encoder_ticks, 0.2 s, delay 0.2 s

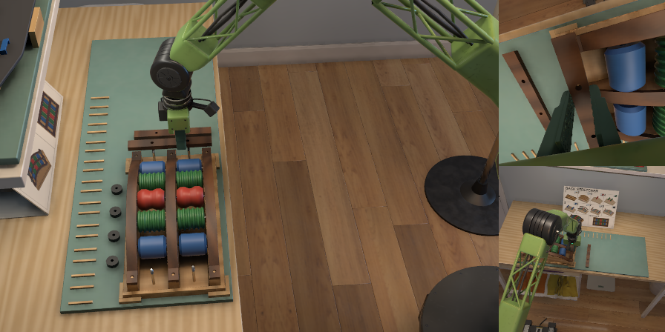R joints 3 49 92 0 39 -15, 939 -45 873, 0 0 -100, -22 98 0, 23. Torso joints 648. Base. Camera 646 1050 2001, 8 -68 -73, -99 -13 1
2081,2610,3089,2044,2494,1875,23,648,0,0,2048

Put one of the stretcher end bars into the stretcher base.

2082,2615,3092,2052,2483,1867,13,648,0,0,2048
